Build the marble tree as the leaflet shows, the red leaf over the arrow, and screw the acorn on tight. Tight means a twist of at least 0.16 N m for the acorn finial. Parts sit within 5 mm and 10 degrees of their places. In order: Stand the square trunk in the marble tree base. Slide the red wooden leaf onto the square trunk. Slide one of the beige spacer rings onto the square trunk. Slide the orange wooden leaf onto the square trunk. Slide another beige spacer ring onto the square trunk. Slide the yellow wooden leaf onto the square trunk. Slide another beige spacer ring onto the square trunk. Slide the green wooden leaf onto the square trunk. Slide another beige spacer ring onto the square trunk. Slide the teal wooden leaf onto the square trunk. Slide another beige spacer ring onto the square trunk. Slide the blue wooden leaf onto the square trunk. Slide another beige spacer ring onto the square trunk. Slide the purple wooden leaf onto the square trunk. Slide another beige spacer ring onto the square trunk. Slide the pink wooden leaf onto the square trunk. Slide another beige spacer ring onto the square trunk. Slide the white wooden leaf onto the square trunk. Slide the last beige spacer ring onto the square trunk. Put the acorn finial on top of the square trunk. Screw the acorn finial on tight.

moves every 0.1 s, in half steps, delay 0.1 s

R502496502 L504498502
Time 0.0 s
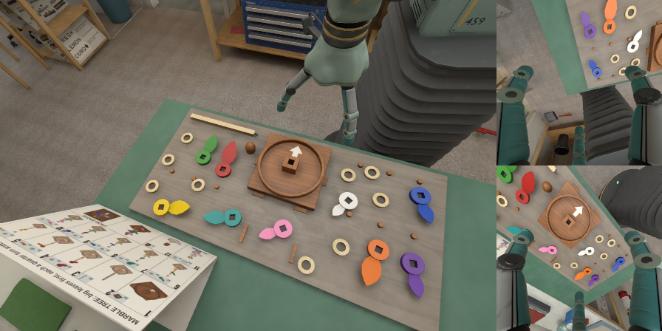C562 R526595329500600500599500488142t500418647i571541647m429541647e504517394 L608591281500600500401500512142t500582647i571459647m429459647e674539308

B500498499
B500492496
R502498502 B500483493
B500473489
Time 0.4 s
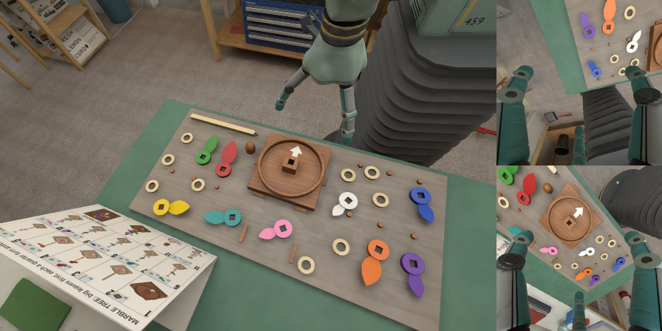C562 R524594330500600500599500487142t500418647i571541647m429541647e503517395 L607591282500600500401500512142t500582647i571459647m429459647e672539308

B500465485
R490502505 B500458482
B500452479
B500446477
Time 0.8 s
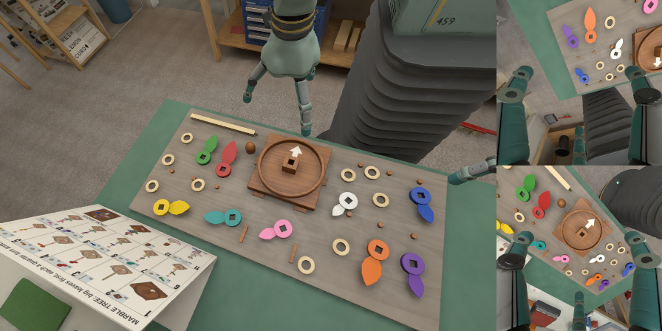C562 R505595337500600500599500483142t500418647i571541647m429541647e489517401 L585591285500600500401500517142t500582647i571459647m429459647e655539308

B500442475
B500440474
B500438473
B500437473
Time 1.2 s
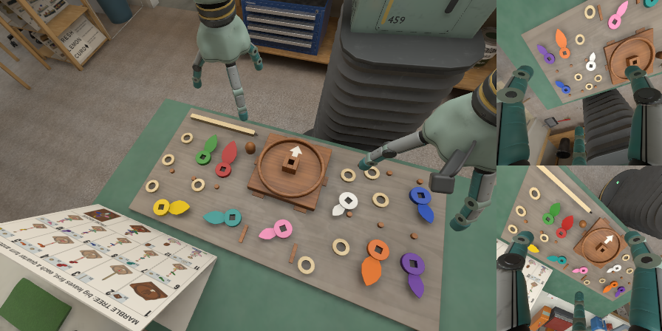C562 R477595349500600500597500476142t500418647i571541647m429541647e466517414 L553591292500600500403500524142t500582647i571459647m429459647e625539309

B499438474
B499441475
B500445476
B500450478
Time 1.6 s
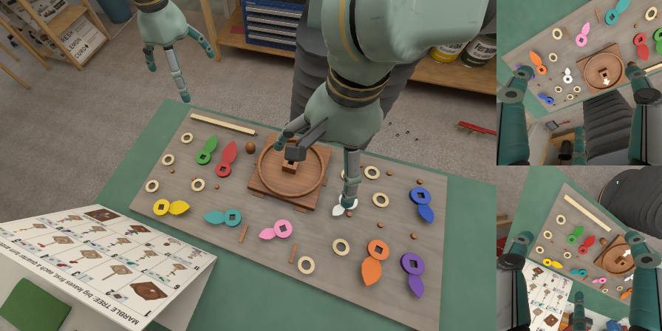C562 R447595364501600500595499469142t500418647i571541647m429541647e442517430 L519591301501600500405501531142t500582647i571459647m429459647e592539313

B500456481
B500463484
B501471488
B500480491
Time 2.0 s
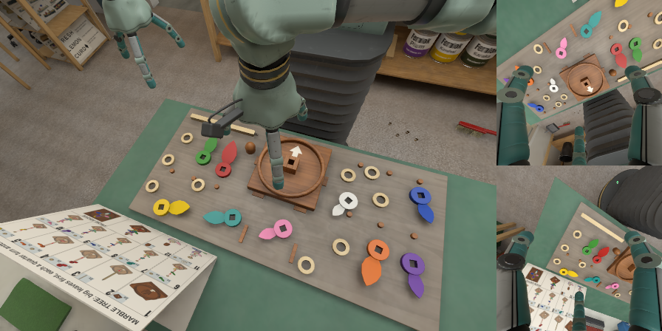C562 R428595376501600500593500464142t500418647i571541647m429541647e425516443 L496591309500600500407500536142t500582647i571459647m429459647e569539318

B500488495
hold
hold
hold
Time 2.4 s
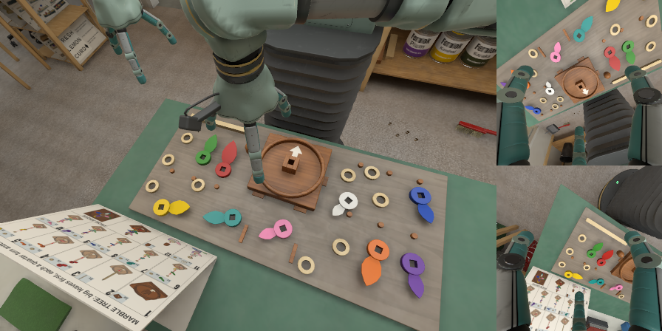C562 R424595379500600500593500463142t500418647i571541647m429541647e420516447 L491591312500600500407500537142t500582647i571459647m429459647e562539319

hold
hold
hold
hold
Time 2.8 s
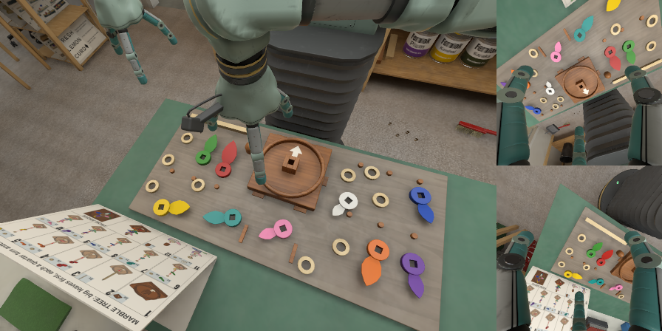C562 R424595379500600500593500463142t500418647i571541647m429541647e419517447 L491591311500600500407500537142t500582647i571459647m429459647e561539320

hold
hold
hold
hold
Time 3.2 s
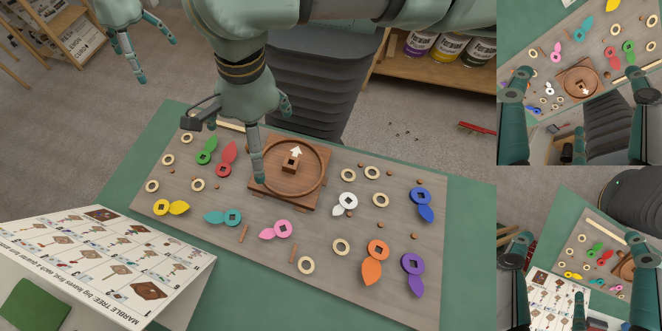C562 R424595379500600500593500463142t500418647i571541647m429541647e419517447 L491591311500600500407500537142t500582647i571459647m429459647e561539320

hold
hold
hold
hold
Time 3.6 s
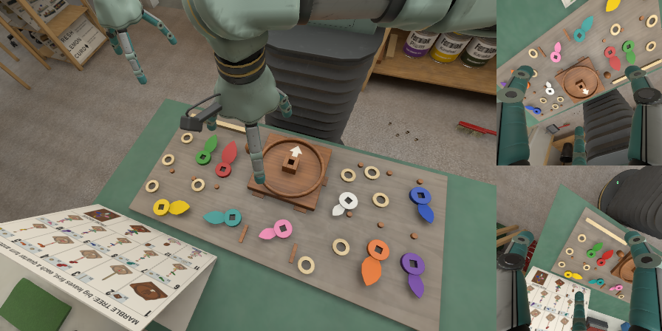C562 R424595379500600500593500463142t500418647i571541647m429541647e419517447 L491591311500600500407500537142t500582647i571459647m429459647e561539320

hold
hold
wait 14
R497498508
R488498517500504502500
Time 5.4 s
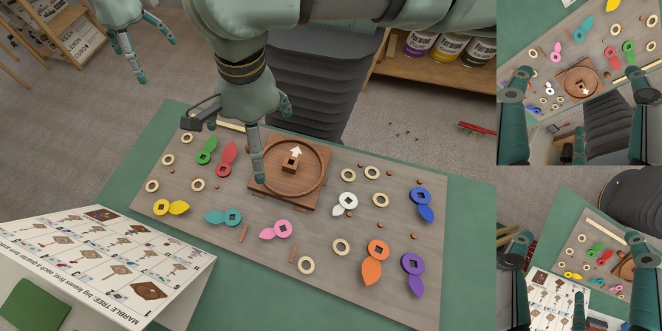C562 R424595379500600500593500463142t500418647i571541647m429541647e419517447 L491591311500600500407500537142t500582647i571459647m429459647e561539320

R477502530500506502500e488522527
R468506543500510502500e482534543
R461512555500512500500e475548554
R456520562500514500500e474558562
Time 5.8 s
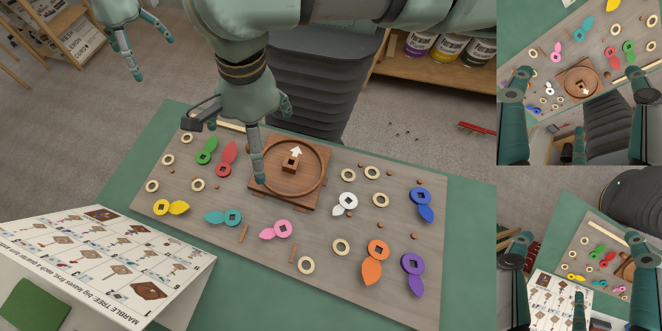C562 R420596383500600500592500460142t500418647i571541647m429541647e418520452 L491591311500600500407500537142t500582647i571459647m429459647e561539320

R456530566500514500500e472572564
R460544567502514500500e468590563
R466554563502512498500e469600555
R475564552502510496500e468612545
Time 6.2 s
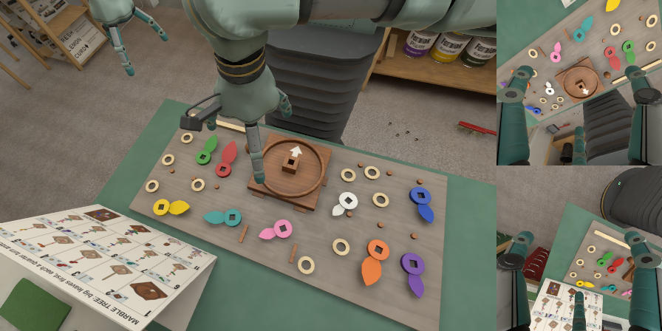C562 R412601394500600499588499452142t500418647i571541647m429541647e413532464 L491591312500600500407500537142t500582647i571459647m429459647e561539320

R487572539503508494500e467624529
R500578520503504494500e467632511
R512578503503500494500e469634491
R524574484502496496500e469632469
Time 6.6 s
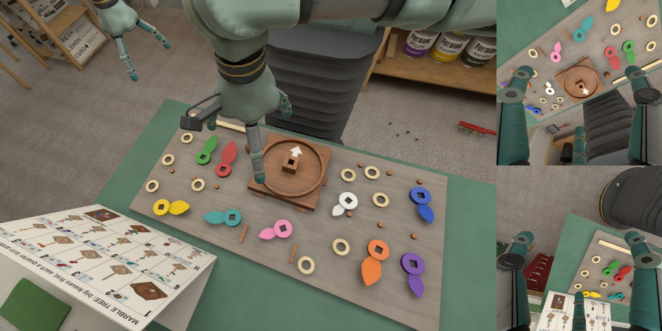C562 R409613401504600500585497448142t500418647i571541647m429541647e408553472 L491590312500600500407500537142t500582647i571459647m429459647e561539320

R531566467502492498500e472630451
R538558453502488500500e476620436
R541546443500488502500e481600422
R544534440500486504500
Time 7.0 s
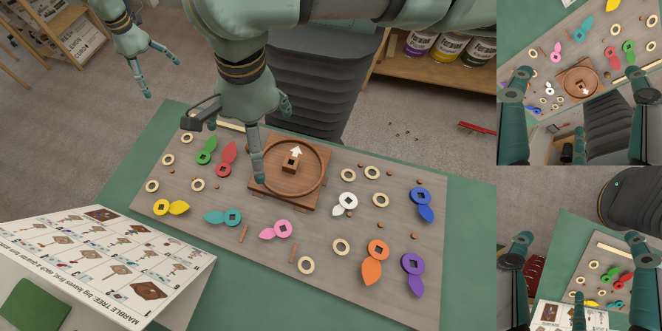C562 R413626396506600501587495451142t500418647i571541647m429541647e403575465 L491591311500600500407500537142t500582647i571459647m429459647e561539320

R542522437497486506500
R539512441497488506500
R535506449497490508500 L504496502
R530502458497492506500
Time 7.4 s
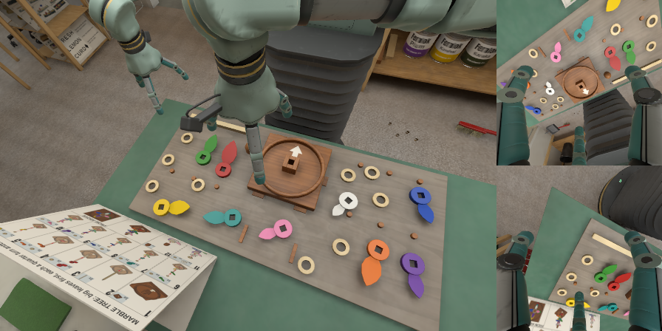C562 R420631385504600501591497458142t500418647i571541647m429541647e401587451 L491591311500600500407500537142t500582647i571459647m429459647e561539320

R523498472499492506500
R516496483
R509496493
hold
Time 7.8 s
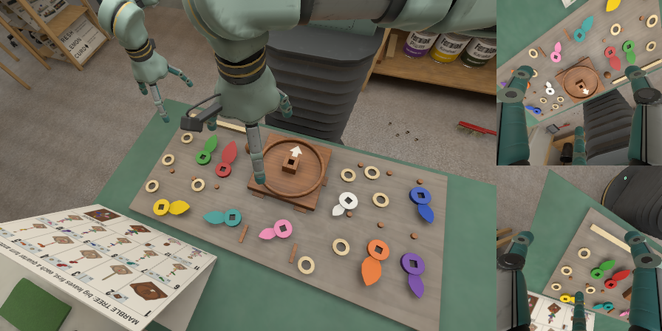C562 R424632379500600500593500463142t500418647i571541647m429541647e401591443 L491591311500600500407500537142t500582647i571459647m429459647e561539320

hold
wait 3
R506496503
hold
hold
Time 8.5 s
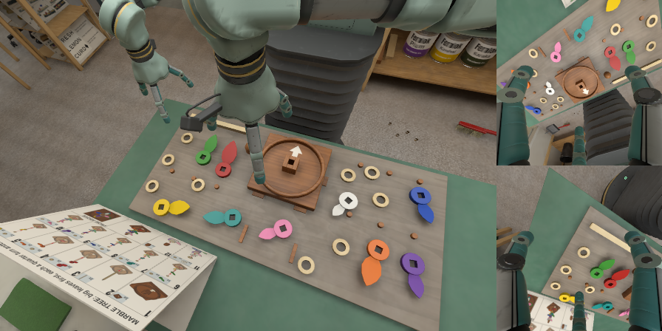C562 R424632379500600500593500463142t500418647i571541647m429541647e401591442 L491591311500600500407500537142t500582647i571459647m429459647e561539320

R502496502
R502496502
hold
R504496502498496500500t500505500i496498500m504498500 L506498503t500495500i495503500m505503500
R510496501498486500500t500512500i490494500m510494500 L518500504500494500500t500488500i489506500m511506500
R518498502500468500500i490494500m510494500 L537506507500488500500t500488500i490506500m510506500
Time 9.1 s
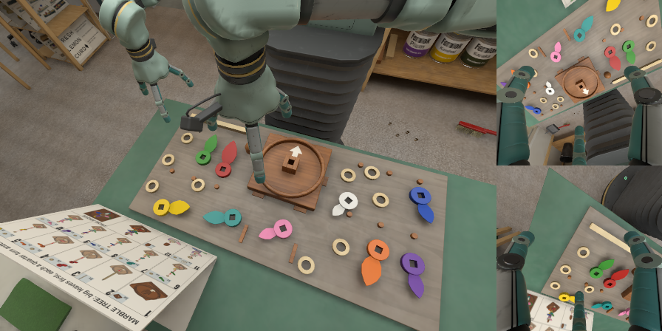C562 R424631379500600500593500464142t500421647i568540647m432540647e401591442 L492591311500600500407500537142t500579647i568461647m432461647e561539320

R532502499500438500500t500510499i491495499m509495499 L569524514500476500500t500490500i491505500m509505500
R546506498500410500500t500506500i491495500m509495500 L595550516500466500500t500494500i490506500m509506500
R554516497500390500500t500505500i490495500m510495500 L615582520500458500500t500495500i490506500m510506500
R558524497500382500500t500505500i490494500m510494500 L620606523500456500500t500495500i490506500m510505500
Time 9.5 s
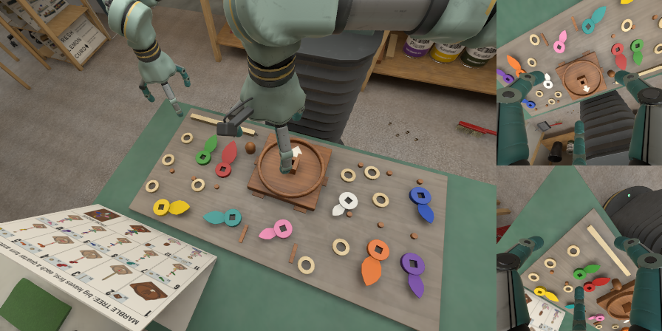C562 R429633379500600500600500502115t500434647i556532647m444532647e401590441 L503596314500600500403500523113t500566647i555468647m444468647e571542316

R557530495500380500500t500506500i490494500m510494500 L622618525500456500500t500494500i490506500m510505500
R556532497500380500500t500508500i490494500m510494500 L622622525500454500500t500493500i490506500m510506500
R556534497500380500500t500508500i490494500m510494500 L622622525502454500500t500492500i490506500m510506500
R556534499500380498500t500509500i490494496m510494496 L624624525502454500500t500491499i490506495m510506496
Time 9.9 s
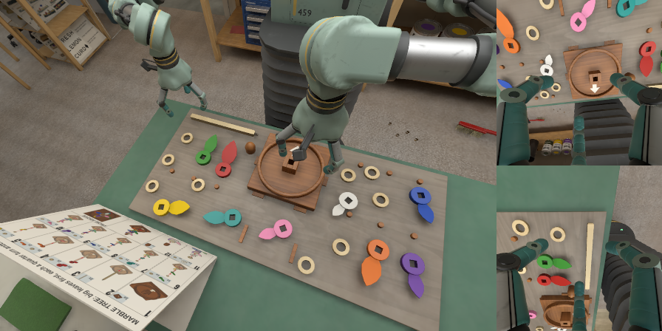C562 R439638378500600500573500568091t500441647i544526647m456526647e401591436 L524617317500600499400500496090t500559647i543475647m456475647e591556309

R556534497500380498500t500508500i490494492m510494492 L624624525500456500500t500491500i490506491m510506492
R558534497500380498500t500509500i489494488m511494488 L622624523500456500500t500491500i492504492m509506490
R558534497498380500500t500509498i490494489m510494489 L616624522500454500500t500489497i496502494m504502494
R556534497498380500500t500512493i496498494m504498494 L607620522500456500500t500488493i498501496m503501496
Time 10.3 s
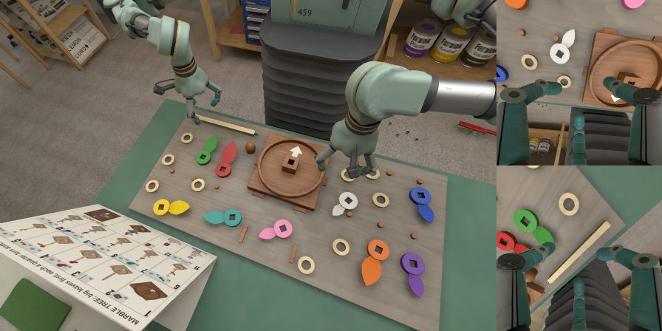C562 R449645377500600501509499600063t500452647i530518637m470518637e402593430 L545639321500600500405500469064t500548647i532482639m469482638e612572310

R556532497500380500500t500512490i497498497m503498497 L583606517500460500500t500488489
R554534497500380500500t500513488 L555586513500468500500t500495499i496503497m504503497
R556534499500378500500t500508496i498499498m502499498 L528554506500480500500t500501501i500500499m500500499
R554534499500378498500t500501502i494497497m506497497 L510528503500490500500t500499497
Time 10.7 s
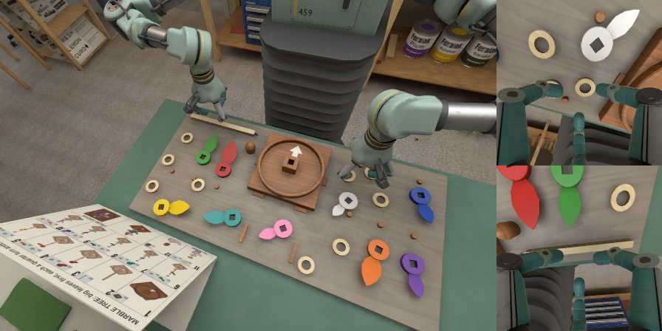C562 R459651376500600501440499580046t500468635i526515633m474515633e404595421 L559657324500600500415500448052t500536640i529483635m471483635e627585315

R550534498500378498500t500497502i499500500m501500500 Lt500498498i498501500m501501500
R544532498500382498500t500501496i501501501m499500501 Lt500495497i494503498m505503498
R532530499498394500500t500500497i501500501m499500501 Lt500499498i500500501m499500500
R520524500498414500500t500503497i497498499m503498499
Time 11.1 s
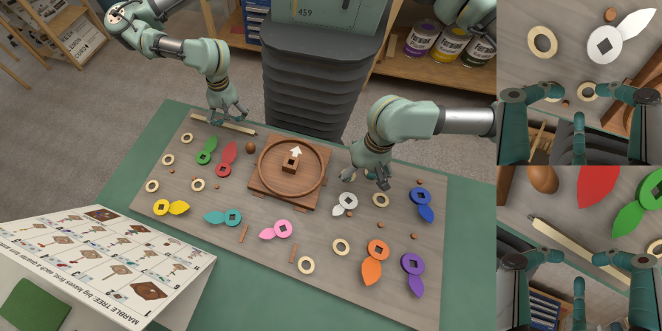C562 R467657376500600501402500520044t500468635i525515632m475514632e406595411 L559660324500600500416500445047t500534638i526485634m473485634e628588316

R510514503500442500500t500500499i500499500m501500500
R504506502500470500500t500502499i502501501m498501501
R500500502500488500500t500501499m497502501 Li501499500
R500500502
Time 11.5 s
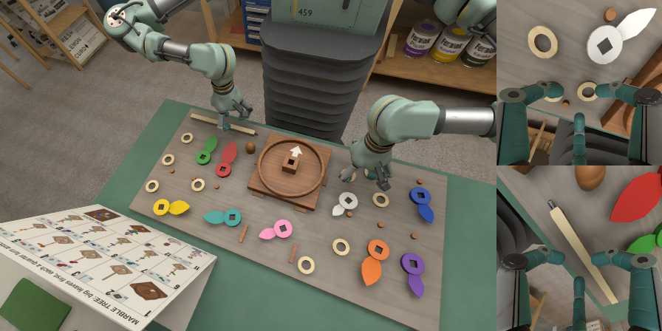C562 R469660376499600500401500486043t500469633i525514632m476514632e407595408 L559660324500600500416500446052t500534636i529483636m470483635e628588316

hold
hold
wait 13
L502496504
R500498502
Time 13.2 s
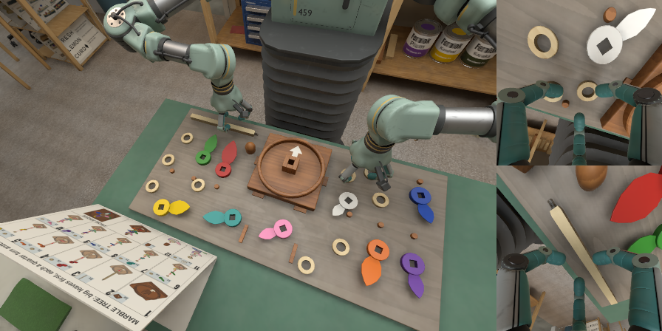C562 R469660376499600501401500486044t500470633i526515633m474515633e407595408 L559660324500600500416500446052t500534636i530483636m470483635e628588316

hold
hold
hold
R498510500
R496524498498500498500
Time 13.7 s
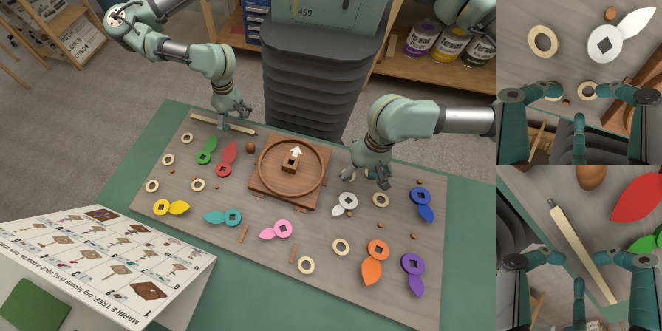C562 R468660376500600500401500486044t500470633i526515633m474515633e407595408 L559659324500600500416500446052t500534636i530483636m470483635e628588316

R496538500
R498544500
R500536502
R502524502
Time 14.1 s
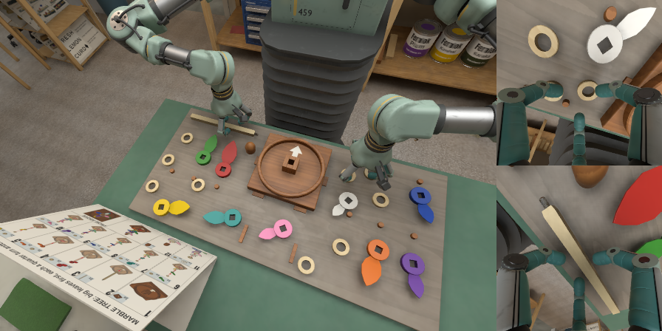C562 R468666375500600500401500486044t500470633i526515633m474515633e407598410 L559659324500600500416500446052t500534636i530483636m470483635e628588316

hold
R502504502
hold
hold
